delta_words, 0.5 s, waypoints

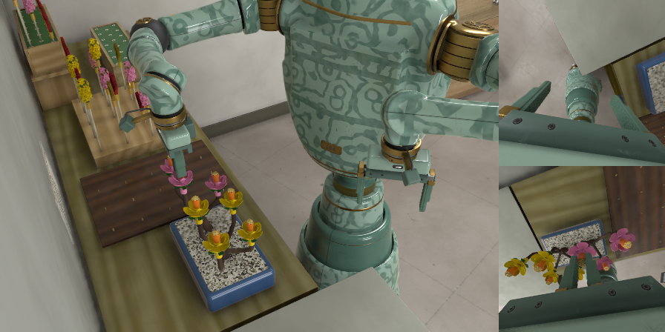R -188 662 819, 1 100 0, -39 0 92, 14. L 245 688 718, 0 100 0, -97 0 24, 110. Base. Camera 949, -4 63 78, 100 6 0

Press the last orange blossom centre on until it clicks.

R up 3 away 1 open 12 L away 1 tipaway 0 B500500500
